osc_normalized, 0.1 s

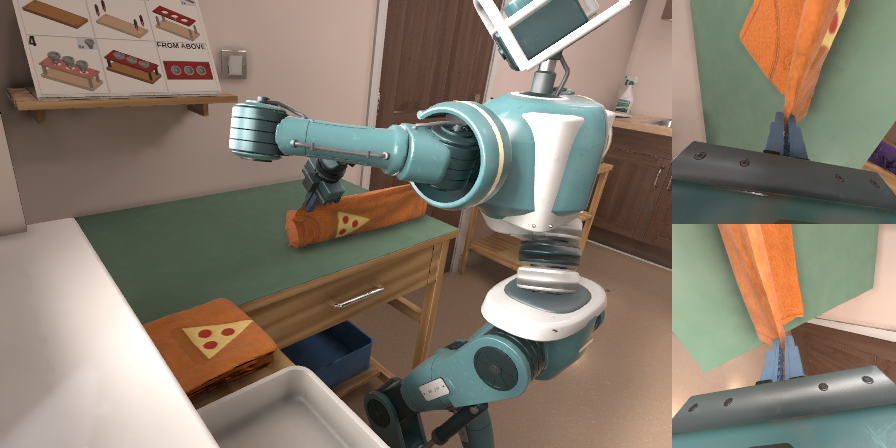R 427 -228 124, 53 -2 -85, 85 -3 53, 5. L 442 214 123, 54 -1 -84, -84 4 -54, 4. Base. Camera -373 836 516, 69 -61 -39, -64 -77 7

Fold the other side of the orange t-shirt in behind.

[-0.046, 0.003, -0.050, 0.000, 0.005, 0.000, 0.92, -0.043, 0.002, -0.048, 0.000, 0.015, 0.000, 1.00, 0.000, 0.000, 0.000]
